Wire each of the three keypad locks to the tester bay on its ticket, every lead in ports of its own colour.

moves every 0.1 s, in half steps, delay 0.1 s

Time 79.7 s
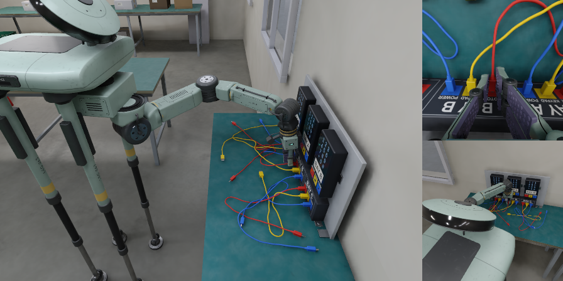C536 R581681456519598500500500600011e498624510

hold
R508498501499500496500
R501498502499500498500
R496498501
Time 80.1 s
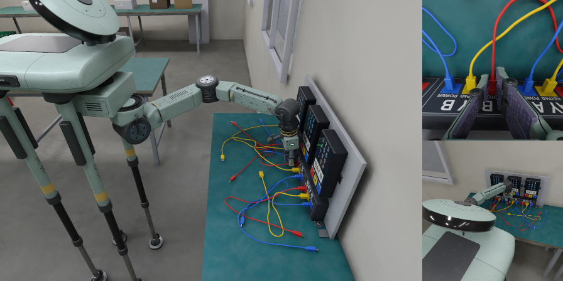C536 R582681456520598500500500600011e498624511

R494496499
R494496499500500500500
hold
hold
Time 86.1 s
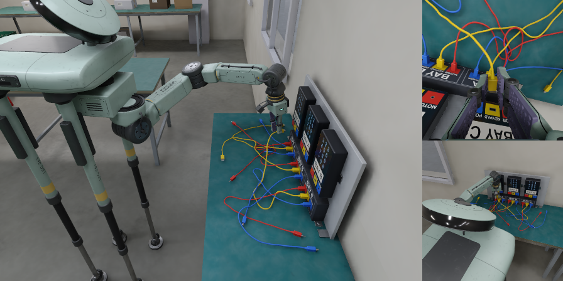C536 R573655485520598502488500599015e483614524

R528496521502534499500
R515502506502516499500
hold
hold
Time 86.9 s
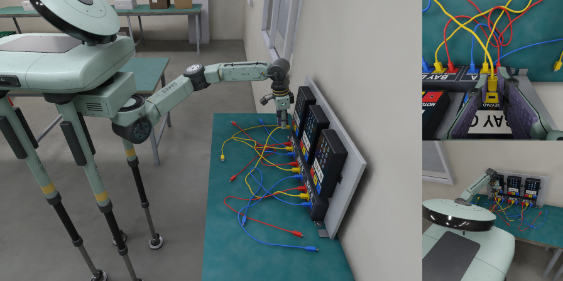C536 R579655487520598500502500600015e486615522

R517500500
R517498500
R519498498
R522500499500500497500
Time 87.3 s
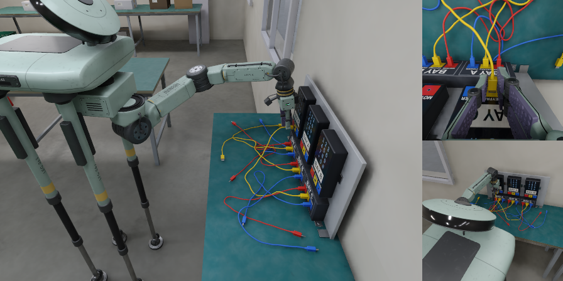C536 R582655487519598500502500600015e488615519

R524502499500500493500
R522502499
hold
R507500500500500497500
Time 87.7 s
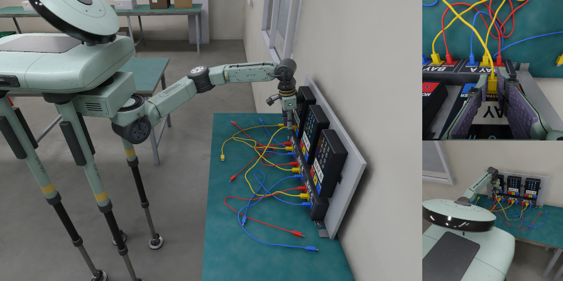C536 R584655487520598500502500600015e489616518

R502498499
R497498500500500500500
R496498501
hold
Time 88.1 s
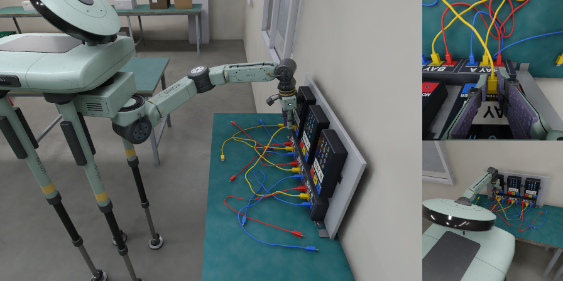C536 R584655487520598500502500600015e489616518

hold
R500498500500500500500
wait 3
R497498500500500500510
hold
hold
R496498501
hold
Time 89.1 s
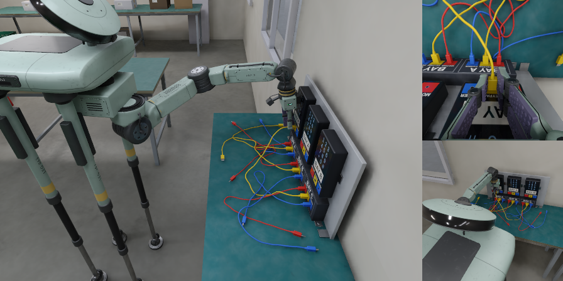C536 R584655487520598500502500600015e489616519

hold
hold
hold
hold
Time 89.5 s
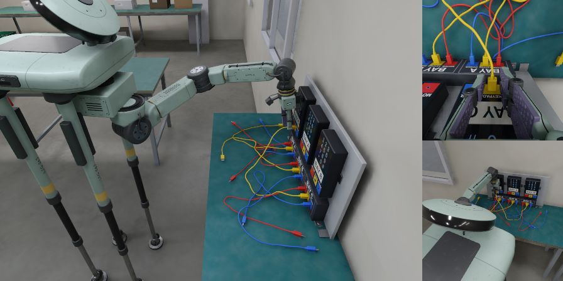C536 R583655487520598500502500600025e489616519

hold
R497496500500498500500
R490484503500494500500
R479474518500482500500
R468472547500458500500
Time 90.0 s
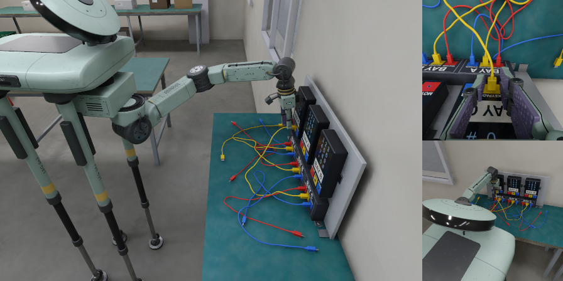C536 R581652488520598501496500600025e487614520

R462484573500434500497e462478529
R466508595500420500500e460486530
R472530606500416500500e466498528
R477546612501416502500e475512524
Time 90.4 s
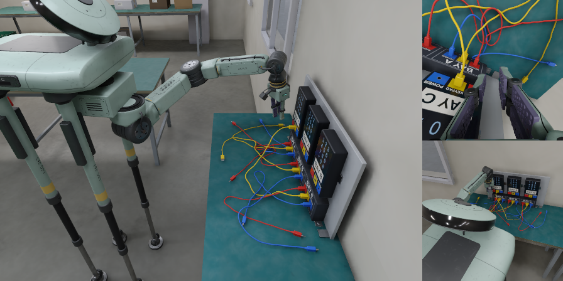C536 R574652506518598511447500585022e479612526

R480554610500420500500e483518520
R481560609500420500500e488524517
R483562605500424500500e494524512
R485566606501422502500e499526506
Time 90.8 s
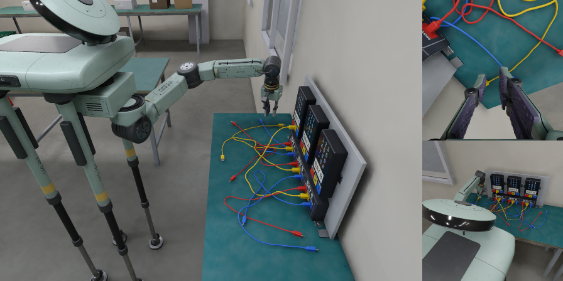C536 R570664529508598518410500543022e476617530

R485566601503424500500
R489562588502430499500
R490556570502442499500
R495542544502464499500
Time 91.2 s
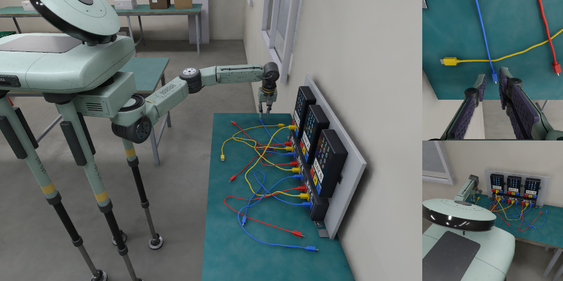C536 R568676546499598520400500499022e478622530

R498526521503482500500
R500512507
R501502502500498500500
R500498500
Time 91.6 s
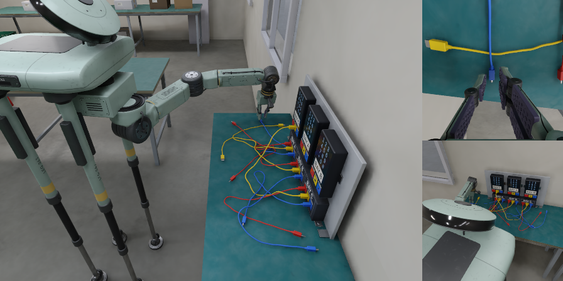C536 R567681550496598521401499486022e480625529

hold
hold
R502512499
R502526499
